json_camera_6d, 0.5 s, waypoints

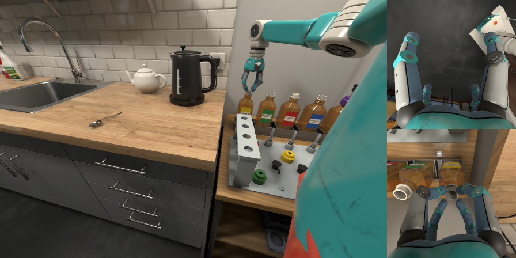R 259 -190 639, 1 83 55, -52 -47 72, 26, tips 0 -20 123, 20 0 123, 0 20 123, -20 0 123. L -530 118 45, 0 84 54, 68 -40 61, 126, tips 0 73 123, 73 0 123, 0 -73 123, -73 0 123. Base. Head -47 33. Camera 414, 0 -84 -54
{"right": {"position": [0.259, -0.190, 0.639], "rotation": [-0.857, 0.291, -0.426, -0.516, -0.471, 0.715], "gripper": 0.026, "thumb": [0.000, -0.020, 0.123], "index": [0.020, 0.000, 0.123], "middle": [0.000, 0.020, 0.123], "ring": [-0.020, 0.000, 0.123]}, "left": {"position": [-0.530, 0.118, 0.045], "rotation": [-0.732, -0.370, 0.572, 0.681, -0.398, 0.614], "gripper": 0.126, "thumb": [0.000, 0.073, 0.123], "index": [0.073, 0.000, 0.123], "middle": [0.000, -0.073, 0.123], "ring": [-0.073, 0.000, 0.123]}, "base": [0.000, 0.000, 0.000], "head": [-0.821, 0.575]}

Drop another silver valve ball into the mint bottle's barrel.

{"right": {"position": [0.274, -0.172, 0.579], "rotation": [-0.852, 0.287, -0.437, -0.523, -0.463, 0.716], "gripper": 0.027, "thumb": [0.000, -0.021, 0.124], "index": [0.020, 0.000, 0.123], "middle": [0.000, 0.021, 0.123], "ring": [-0.021, 0.000, 0.123]}, "left": {"position": [-0.530, 0.119, 0.045], "rotation": [-0.732, -0.370, 0.572, 0.681, -0.398, 0.614], "gripper": 0.126, "thumb": [0.000, 0.073, 0.123], "index": [0.073, 0.000, 0.123], "middle": [0.000, -0.073, 0.123], "ring": [-0.073, 0.000, 0.123]}, "base": [0.001, 0.000, 0.000], "head": [-0.821, 0.575]}
